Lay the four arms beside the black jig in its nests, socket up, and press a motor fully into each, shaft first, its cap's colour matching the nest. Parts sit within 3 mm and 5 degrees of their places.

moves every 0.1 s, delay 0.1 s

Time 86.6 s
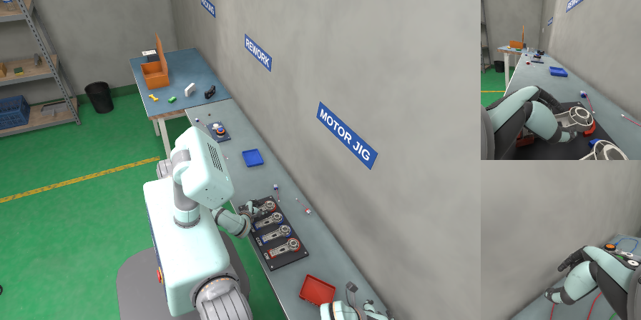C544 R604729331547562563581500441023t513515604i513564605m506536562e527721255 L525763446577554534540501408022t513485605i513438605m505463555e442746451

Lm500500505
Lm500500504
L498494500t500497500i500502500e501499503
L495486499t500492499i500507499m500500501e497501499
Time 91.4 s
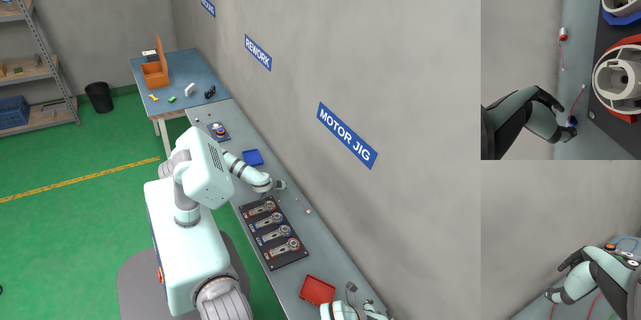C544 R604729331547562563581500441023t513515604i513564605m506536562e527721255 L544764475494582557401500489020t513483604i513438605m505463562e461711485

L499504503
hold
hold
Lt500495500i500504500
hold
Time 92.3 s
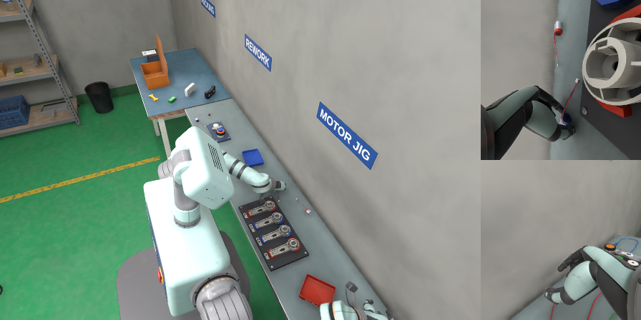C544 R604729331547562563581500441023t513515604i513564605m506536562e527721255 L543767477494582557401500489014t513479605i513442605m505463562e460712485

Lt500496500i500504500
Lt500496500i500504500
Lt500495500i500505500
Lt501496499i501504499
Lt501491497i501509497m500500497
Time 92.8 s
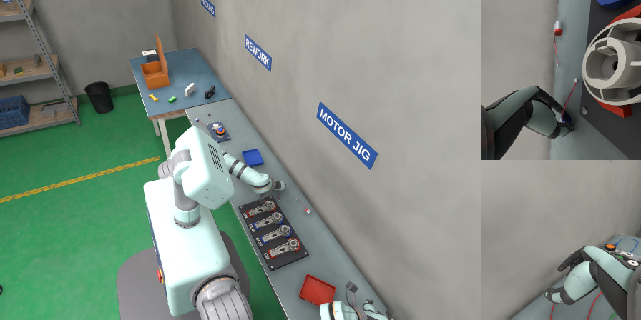C544 R604729331547562563581500441023t513515604i513564605m506536562e527721255 L543767477494582557401500489008t512475605i513446606m505463562e460712485

Lt501493497i501507497
Lt501493498i501508498
Li501507499m500500497
hold
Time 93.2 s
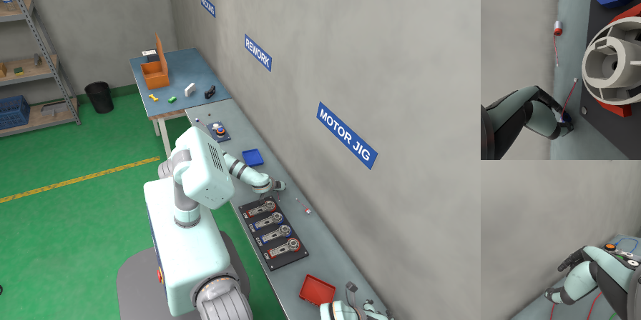C544 R604729331547562563581500441023t513515604i513564605m506536562e527721255 L543767477494582557401500489007t512474604i513447605m505463560e460712485

Lm500500497
hold
L499494500
L499485498
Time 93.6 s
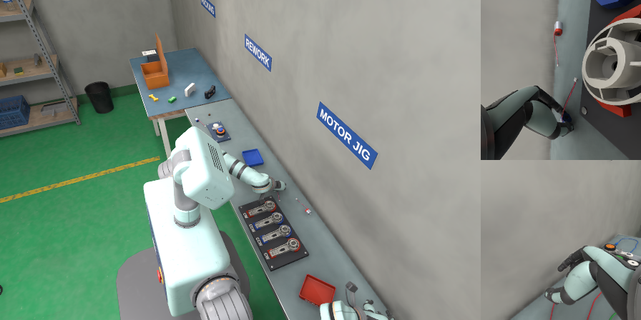C544 R604729331547562563581500441023t513515604i513564605m506536562e527721255 L543767477494582557401500489007t512475604i513447606m506463557e460712485

L499476495498501497500
L499469492496501490500
L498470490493502482500
L496479488489503474500t500491498i501508497m500500498
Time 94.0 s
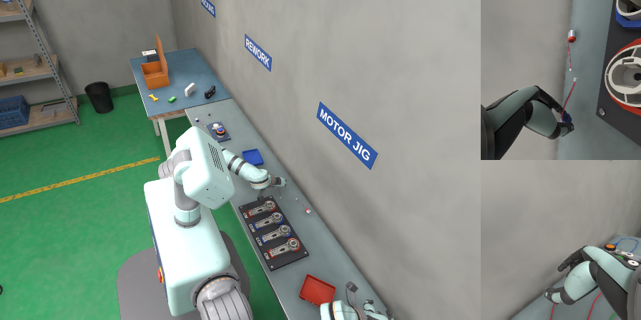C544 R604729331547562563581500441023t513515604i513564605m506536562e527721255 L544758475500584554401507490007t513475604i513447606m506463556e458709487

L496487487486504471500t501490498i502510497
L496491487484506470500t501488497i502511496m500500498e455520487
L497492487483509471500t501487496i502512496m500499498e455523482
L497493486481511472500t501485496i501513496e459526477
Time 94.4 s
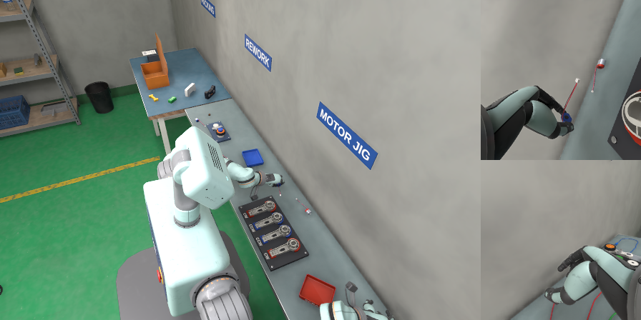C544 R604729331547562563581500441023t513515604i513564605m506536562e527721255 L544751469538585536411544491007t512474605i513447605m506463554e441713485

L497494486480514475500t501485495e465530472
L498495486479517478500i502513495e473533467
L499496486478519481500i502514495e483535463
L499496486478522485500e495537460
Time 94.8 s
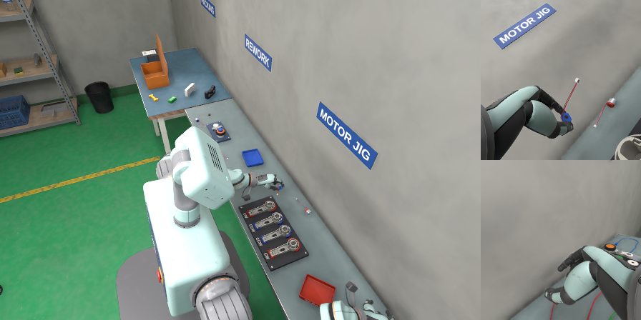C544 R604729331547562563581500441023t513515604i513564605m506536562e527721255 L545747462572570500431571489007t512474604i513447605m506462553e426725474

L499498485479524491500e507532466
L501495484479526494500t501487496i502513496e519522480
L502495481481528500500t501489497i502511497e526511497
L503494480483529506500t501487496i502513496e530501509
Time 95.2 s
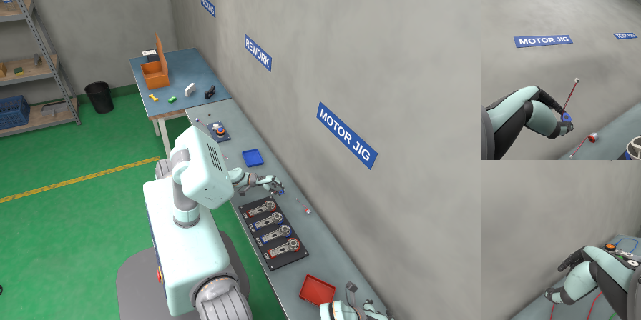C544 R604729331547562563581500441023t513515604i513564605m506536562e527721255 L545745454573550454438578487007t512474604i513447605m506462553e428737461

L504493479486528513500t501486495i502514495e531493516
L504492477490525520500e531484524
L504493475495520526500
L504493474499515530500t502486496
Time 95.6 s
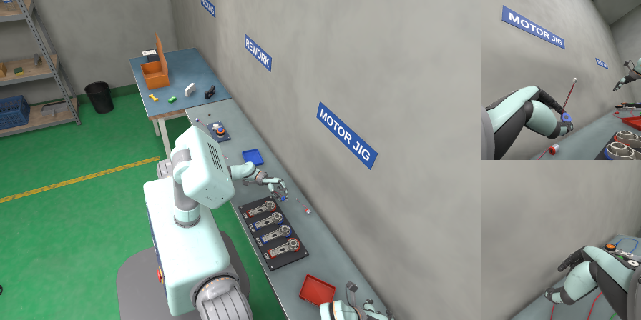C544 R604729331547562563581500441023t513515604i513564605m506536562e527721255 L546743443538546420422563499007t512474604i513447605m506462553e441735468

L503493474502507532500
L502494475505498533500
L501495476507491531500
L500497479508486526500
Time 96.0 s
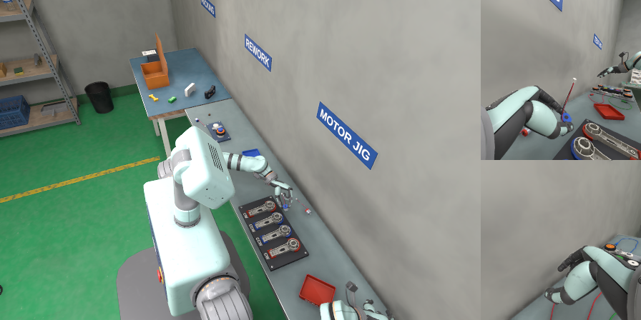C544 R604729331547562563581500441023t513515604i513564605m506536562e527721255 L547741432503556418402520510007t512474604i513448605m506462553e452716484

L499498481507482522500
L498498482506480519500e519475505
L498500483506479516500e512505496
L500508487506480512500e511520492
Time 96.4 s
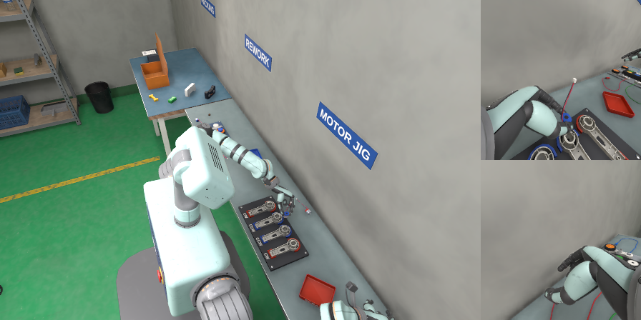C544 R604729331547562563581500441023t513515604i513564605m506536562e527721255 L547742423501565424402485486007t512474605i513448605m506462553e462696491

L500518490504483509500
L500520493502489506500t501487496i502512496
L500516497501495502500t501485496i502513496
L499510500t501488497i502511497
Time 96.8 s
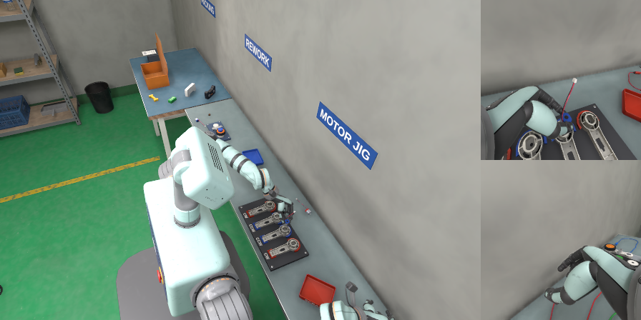C544 R604729331547562563581500441023t513515604i513564605m506536562e527721255 L547748419509571430412473462007t512474605i513448605m506462553e465705488

L498505500t500492498i501507498
Lt500493498i501507498m500500501
hold
Lm500501501
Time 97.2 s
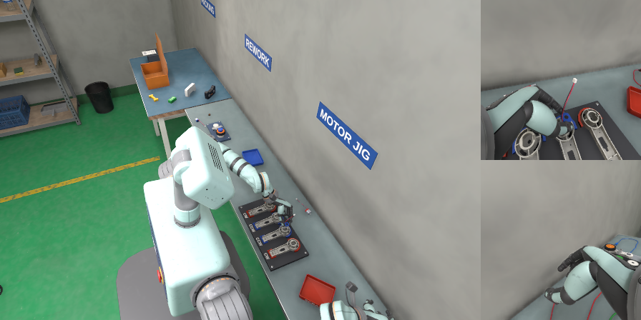C544 R604729331547562563581500441023t513515604i513564605m506536562e527721255 L547752418509571430412473460007t512474605i513447605m506462553e465707487

hold
hold
L499504500501498500500
L499509500501497499500
L499509500
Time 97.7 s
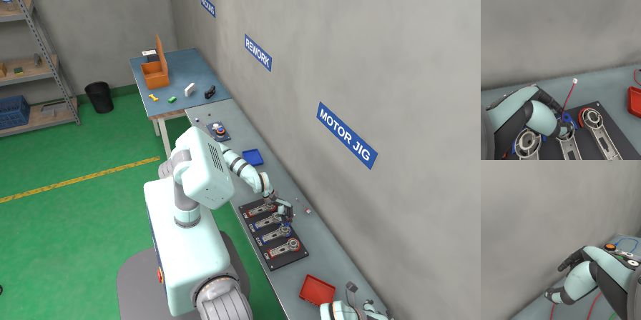C544 R604729331547562563581500441023t513515604i513564605m506536562e527721255 L547753419510572431413473459007t512474605i513447605m506463554e465708486

L499506499
L501502499500501500500
L502499499
L502499500499502500500
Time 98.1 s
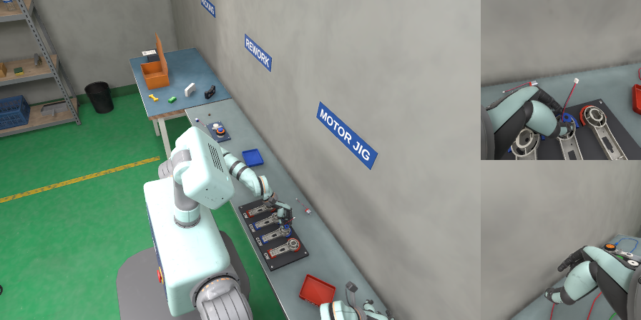C544 R604729331547562563581500441023t513515604i513564605m506536562e527721255 L548756418511572431413474458007t512475605i513447605m506463554e464710485

L502499500497502498500
L499500501493502491500t501491498m500500501
L497501502491502484500t501490497i502508498
L495501502491502481500t500488497i501509498m500499499
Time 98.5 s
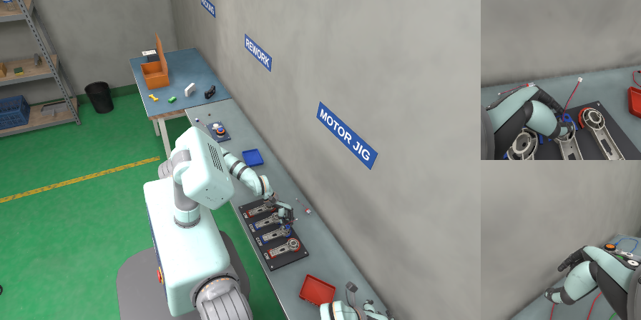C544 R604729331547562563581500441023t513515604i513564605m506536562e527721255 L548756418513567427410476462007t513475605i513447605m506463554e462711485

L494501501493502480500t500487496i502511497
L494501499498496484500t499486496i502512496
L495501499502491490500t499485495i502514495
L497501500503497496500i502514495
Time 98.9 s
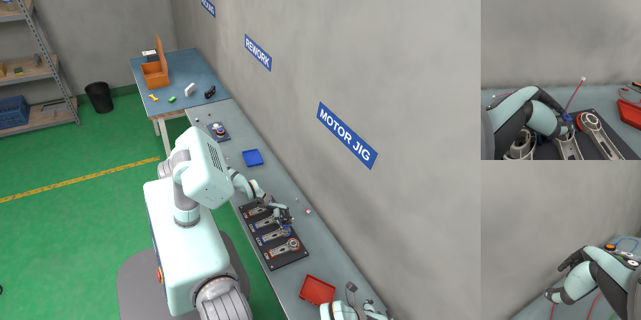C544 R604729331547562563581500441023t513515604i513564605m506536562e527721255 L547756418529555422407497464007t514474605i513447606m506462553e450721481

L499501500503505500500
L500502501502504501500
L500502502500499501500
L499502501500498501500
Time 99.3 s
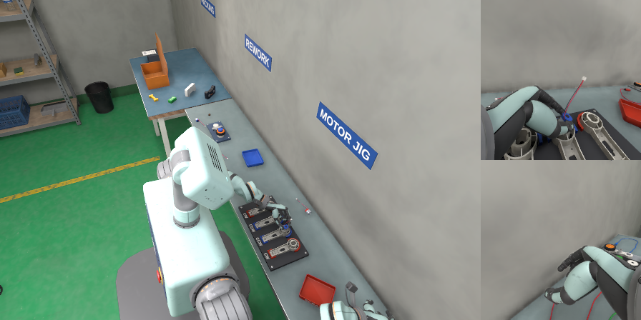C544 R604729331547562563581500441023t513515604i513564605m506536562e527721255 L547757419530557424407502464007t514474605i513448605m506462553e449722480

L498502500
L499502500500499500500
L499502501500499500500t496486495
hold
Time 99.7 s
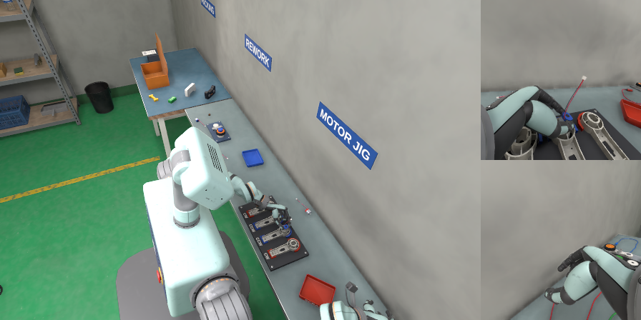C544 R604729331547562563581500441023t513515604i513564605m506536562e527721255 L547757418532557424407501462007t515474604i513448605m506462553e448723479

L499501500
hold
hold
L499499501
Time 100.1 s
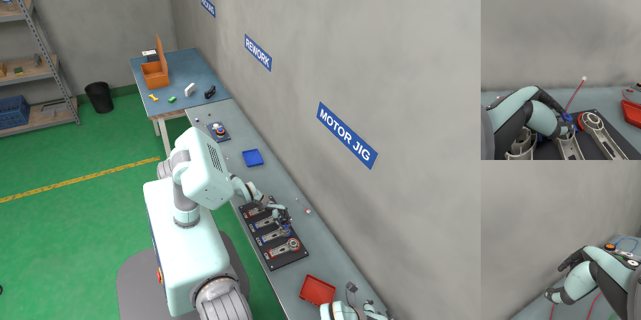C544 R604729331547562563581500441023t513515604i513564605m506536562e527721256 L547757418532557424408501462007t514474604i513448605m506462553e447723479

L499497501500500501500
L499497501499500504500
L500498501498499506500
L500498501497499508500
